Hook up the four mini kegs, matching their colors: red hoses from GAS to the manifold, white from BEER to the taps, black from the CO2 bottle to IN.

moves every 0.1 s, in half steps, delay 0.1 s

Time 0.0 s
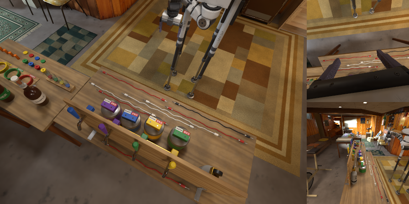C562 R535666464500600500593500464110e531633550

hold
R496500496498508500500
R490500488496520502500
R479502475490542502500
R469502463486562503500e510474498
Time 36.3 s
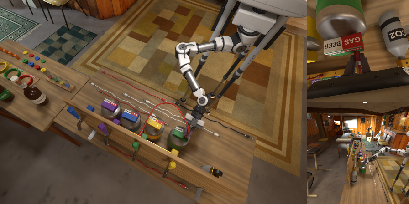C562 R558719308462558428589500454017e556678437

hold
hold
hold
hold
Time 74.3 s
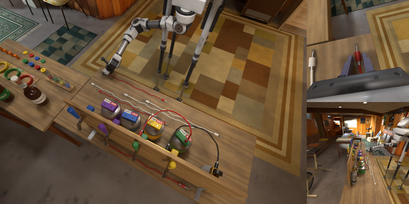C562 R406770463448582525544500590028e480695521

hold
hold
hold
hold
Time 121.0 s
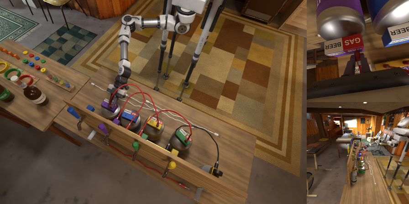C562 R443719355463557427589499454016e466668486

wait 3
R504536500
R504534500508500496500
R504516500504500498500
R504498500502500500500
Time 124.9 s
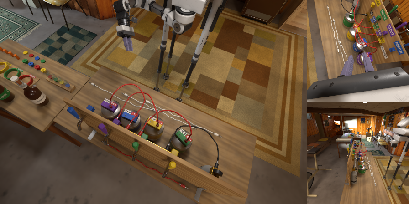C562 R475663423528564429443451434028e488657544

R516478543533522427500
R513480533528518441500
R509486522522512459500
R507492514515508475500
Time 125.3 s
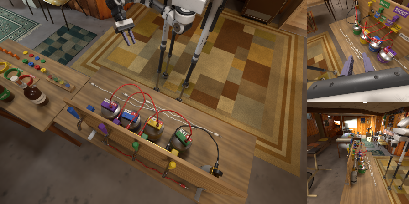C562 R477659430546562436422494438028e489651544

R504498508506504488500
hold
hold
hold
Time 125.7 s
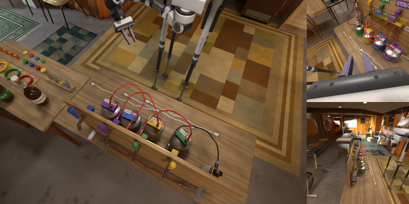C562 R478658431548561437421500439028e489650544

B502499500
B507495500
B515489500
B523482500
R496502498 B531475500
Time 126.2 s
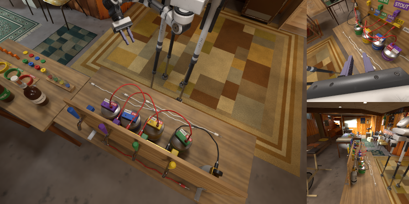C562 R474658429548561437421500439028e487650543

B538469500
B544465500
B549462500
B553459500
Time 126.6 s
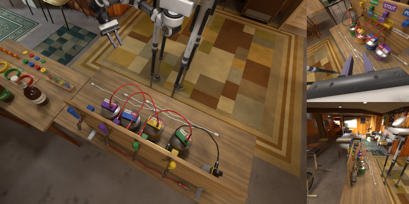C562 R455658421548561437421500439028e470650535

B555456500
B557455500
B557454500
B557455500
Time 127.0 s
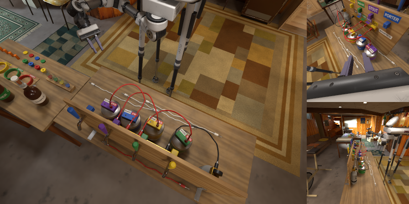C562 R426658408548561437421500439028e438650521

B554457500
B551460500
B546463500
B541468500
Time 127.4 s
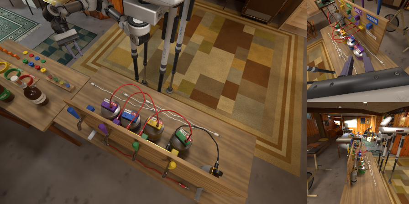C562 R404658398548561437421500439028e419650513

B535473500
B528478500
B520484500
B511491500
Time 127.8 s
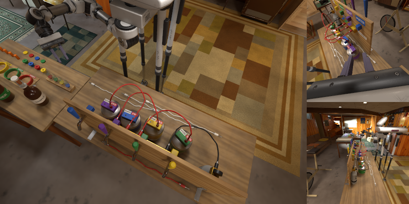C562 R388658391548561437421500439028e399650504

hold
R504498500500500500500
hold
hold
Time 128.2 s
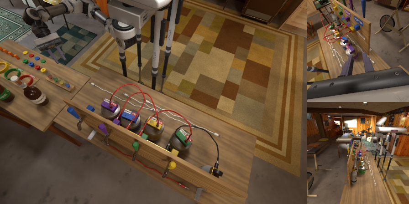C562 R387658390548561437421500439028e398650504

hold
hold
hold
R496518488500496500500
R491542472502492502500
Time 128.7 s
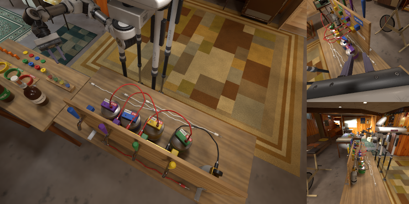C562 R387659390548561438421500439028e398651503

R486574449502486502500
R481594433504482502500
R479608425504478502500e443538418
R477612423502478504500e449540416
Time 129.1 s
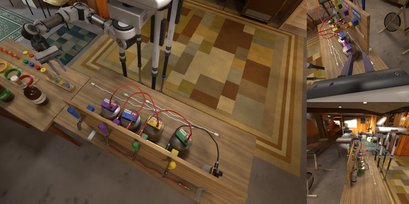C562 R383676378555563445429501430028e388658491

R479612423502478504500
R479612425502480502500
R477610425502478502500
R479612425500478502500
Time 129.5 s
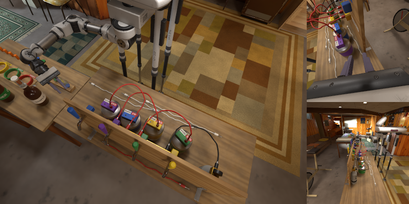C562 R379696365561564453439500421028e381665477

R487610421500478500500
R497610420500480500500
R515606419500480498500
R531602419498480498500
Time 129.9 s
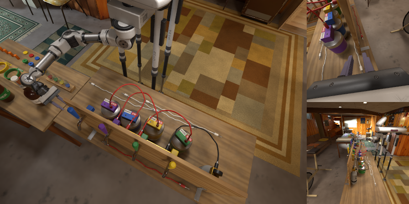C562 R378720347568564464454500411028e377678449

R551596420498482498500
R563588420498482496500e518538403
R575582423502482494500
R579580425506484492500
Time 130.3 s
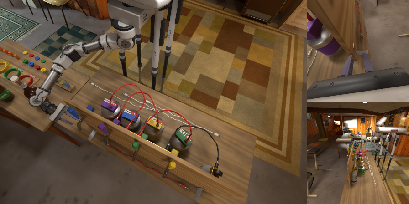C562 R389738331575561474466501406028e380687428

R587574429512484490500
R589566434516484489500
R584552445521486487500
R570540457521488487500
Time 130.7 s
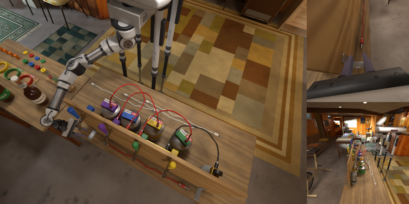C562 R407751317582557489477514404028e391694405

R549526472516492491500
R531516481510494494500
R512508490
hold
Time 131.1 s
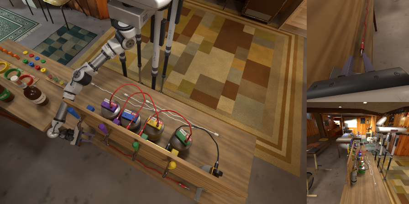C562 R414755313585553497483523404028e400695392

hold
hold
hold
R516506495500504500500
R537512487500506498500
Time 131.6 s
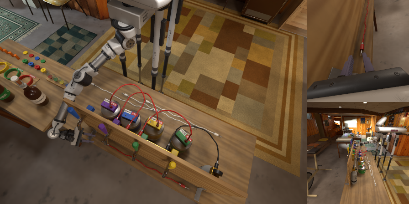C562 R414756313585553497482522404028e400695392

R559522480498510496500
R569528475498514496500
R563534481498512496500
R545538488
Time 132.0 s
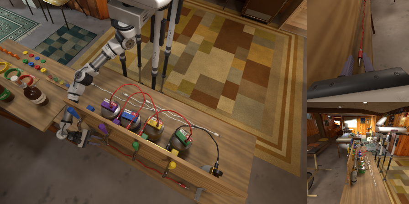C562 R426760309585551490475523406028e399700396

R524534495500504500500
R512526498500502500500
R504514502
R502506500
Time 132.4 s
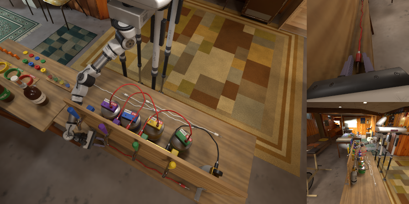C562 R430766308586550488474523406028e402704396

hold
hold
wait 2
R502502500
R504506500
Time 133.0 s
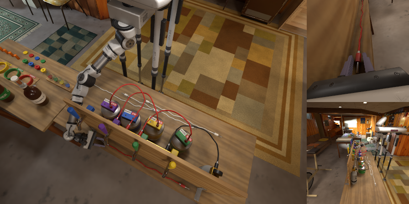C562 R430767308586550488474522406028e402704396

R506508500
R506508500
R508508502
R500500500
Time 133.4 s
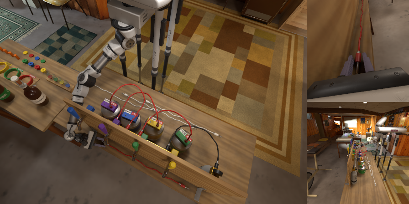C562 R431768308586550487473522406028e402705396

hold
hold
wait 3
R500500502500500500472
R500498502
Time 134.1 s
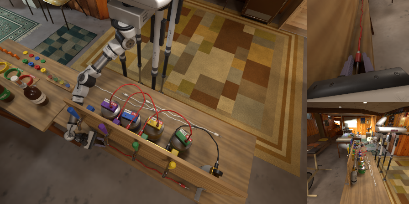C562 R431767308586550488474522406028e403705396

hold
hold
hold
hold
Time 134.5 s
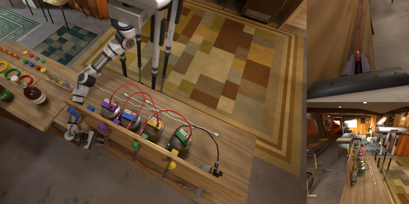C562 R431767308586550488474522406017e402704396

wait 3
R488486504
R472470509
R443454520496500504500
R425454533492500506500
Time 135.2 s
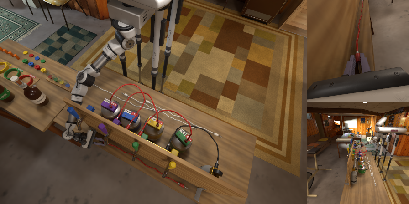C562 R428764309585550488473522406017e399702399

R400466546488500512500
R390484556483502515500
R382494559483504519500
R381498563485506519500
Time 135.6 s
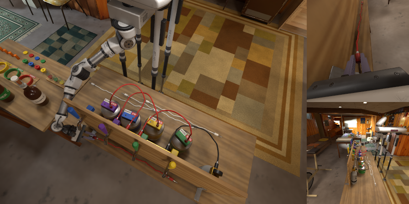C562 R408758319580557482471511405017e389698413

R385500567495512524500
R385504573503520526500
R389506578511528530500e464462595
R391510584513532531500e468460597
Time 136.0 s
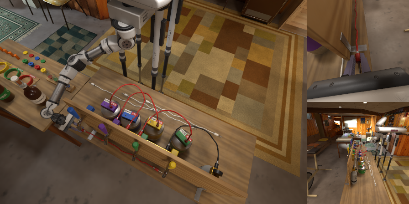C562 R384758333567569473460503408017e382693430

R396510590515534529500
R404512594513536525500
R416512601513534523500
R432516605513530521500
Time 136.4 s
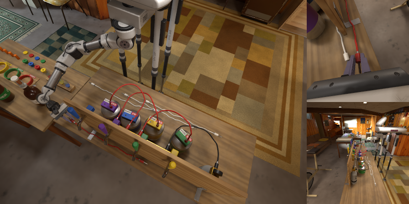C562 R364760351546582466439501421017e379687450

R448522592511524514500
R465528571508518510500
R482532539504510504500
R493528516502504502520
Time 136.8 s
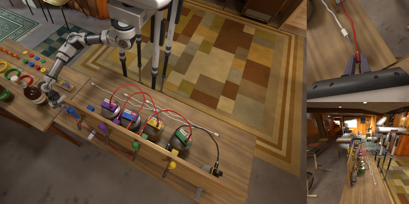C562 R355765368532588465427500432017e380685462

R498520502
hold
hold
hold
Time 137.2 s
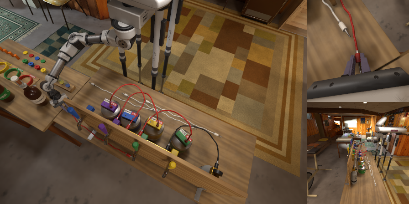C562 R354767369532588465426500432017e380686462

hold
R500498500
hold
hold
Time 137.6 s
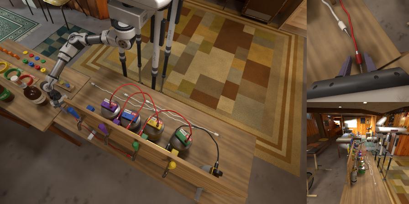C562 R354768369532588465427500432037e380686461

R496480504
R492460508502504500500
R490446510510520496500
R494452508520538493500
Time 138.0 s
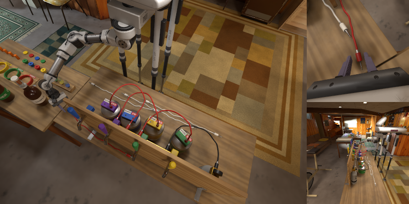C562 R353762370531589466423502436037e379682463

R498466502528556491500
R500484498532566491500
R502492494532572491500
R504496496532574493497
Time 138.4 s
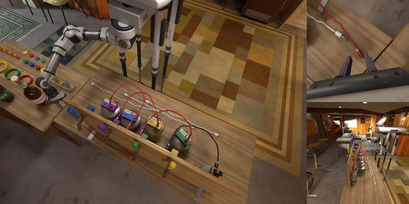C562 R353757370525593473406516469037e378674462

R504494496530576495500
R504494496528576497500
R502494496526576497500
R504494496526576499500
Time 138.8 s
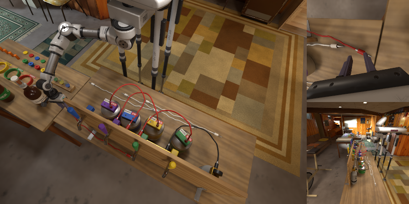C562 R354756369516597482405520523034e376664457

R502494496524578503500e498450458
R502494494522578505500
R504494496520578505500
R504494496518580507500
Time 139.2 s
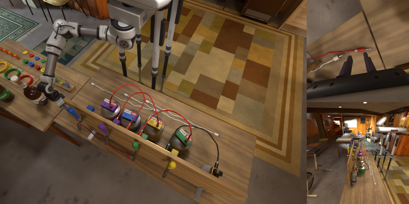C562 R355755368507599492435510575034e376653447

R502492496518580511500
R502492494516578513500
R504492496514578513500
R504494496511580514497e503490470
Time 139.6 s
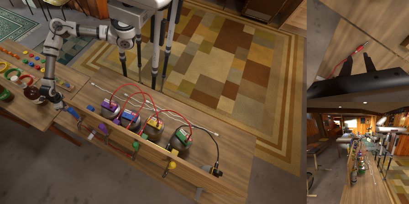C562 R355754367498600501477499597034e377647441

R502492496509580516500e501502476
R502494494507578520500e501508482
R502492496505576522500
R504492496505574522500
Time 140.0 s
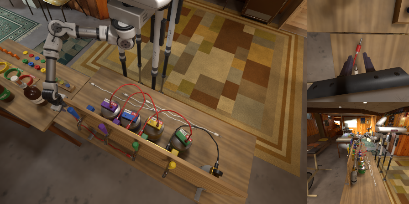C562 R356752366488599511537494593031e378646434

R504492496503564520500e501506480
R504496496501552516500e498516490
R502498498500536512500
R500498500500524508500
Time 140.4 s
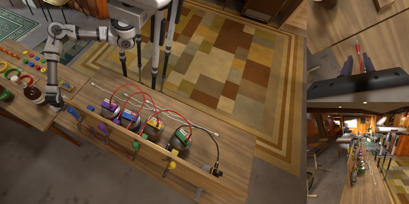C562 R357751366483597518567498574031e378646431

R500498500
hold
R500500500500500500500
R500500500
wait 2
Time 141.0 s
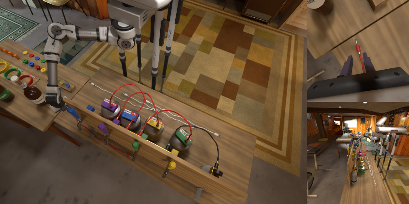C562 R357751366482597519572500569031e378646430

R498514502508498508500
R496530504515496517497
R494548506525494525500e506542442
R492556510531494531500e504572448
R492558512527496527500e504584458
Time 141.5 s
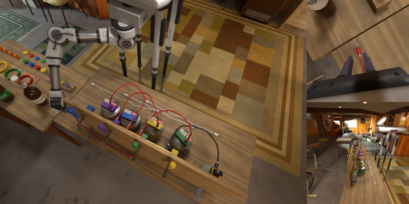C562 R355758367470591530571500571031e379654421

R492550510519496521500e503572472
R492542508512498512500
R494534506e500552506
R496526506e497546518
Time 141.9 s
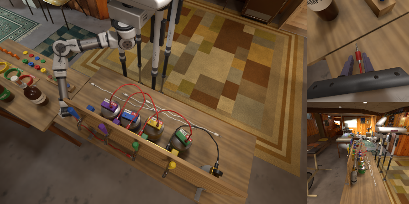C562 R354767369458582540569500572028e380666417

R496520506500500498473e497538520
R498510502e500518508
Re500506506
R500506502498500500500
